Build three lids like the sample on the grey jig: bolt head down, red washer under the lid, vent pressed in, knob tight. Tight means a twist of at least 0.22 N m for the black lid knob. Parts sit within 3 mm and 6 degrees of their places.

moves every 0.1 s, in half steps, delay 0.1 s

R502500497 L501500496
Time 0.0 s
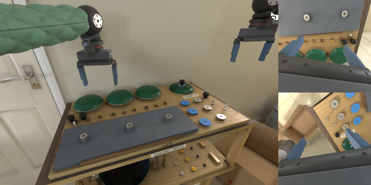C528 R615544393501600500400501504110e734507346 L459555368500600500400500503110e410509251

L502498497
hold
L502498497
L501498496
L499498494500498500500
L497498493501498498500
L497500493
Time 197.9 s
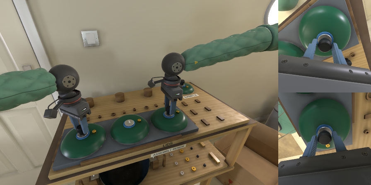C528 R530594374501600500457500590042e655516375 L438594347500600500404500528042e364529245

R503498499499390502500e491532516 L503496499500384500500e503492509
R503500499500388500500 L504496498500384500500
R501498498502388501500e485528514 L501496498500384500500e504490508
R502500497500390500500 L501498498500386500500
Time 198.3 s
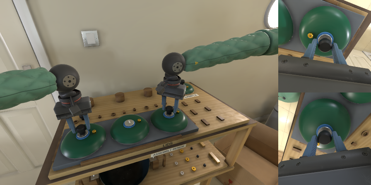C528 R530594374500600500406500533042e656521377 L438594347500600500414500449042e364526245

R501496498500388500500e488530514 L503498499500384500500e503490509
R503498499500390500500 L504498498500384500500
R503498499500388500500e487528513 L503498499500382500500e503490509
R504500498500390500500 L501496498502384501500
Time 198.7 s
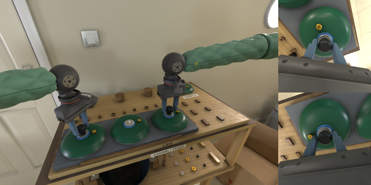C528 R530594374500600500411500455042e657526379 L438594347500600500481500402042e365524245

R501498498502392501500e487526513 L501496498502388501500e506490509
R501500498502420501500 L502498497500416500500
R501498498500464500500 L504496498500462500500
hold
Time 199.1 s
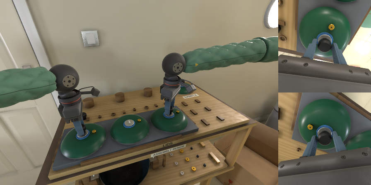C528 R530594374500600500448500415042e657530379 L438593347500600500537500407042e365522245

L503498499
R503498499500502500487 L503498499500502500487
hold
hold
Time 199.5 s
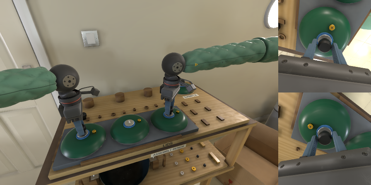C528 R530594374500600500447500415042e657529379 L438593347500600500537500407035e366522245

hold
hold
R502500497500530500500 L501498498500532500493e500504510
R502500497500574500492 L501498498500576500500
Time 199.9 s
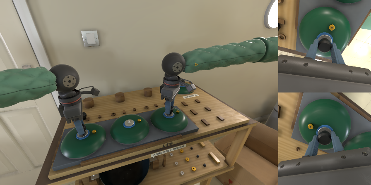C528 R530594374500600500441500419035e657529379 L438593347500600500530500404034e365522245

R502500497500600500500e486484500 L501498498500604500500e497514512
R501500498499606502500 L503498499500610500500
R501500498499610502500e486482500 L503498499500614500500e498514513
R503500499499608502500 L503498499502612501500
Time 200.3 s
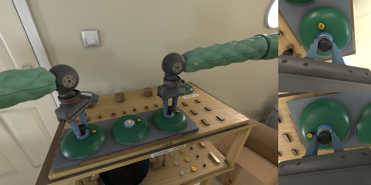C528 R530594374500600500402500480034e656524378 L438593347500600500455500411034e365525245

R503500499500610500500e484482501 L503498499502614501500e499512509
R501500498500610500500 L503498499500614500500
R501500498502610501500e483480500 L503498499500612500500e499512512
R503500499502608501500 L503498499502612501500
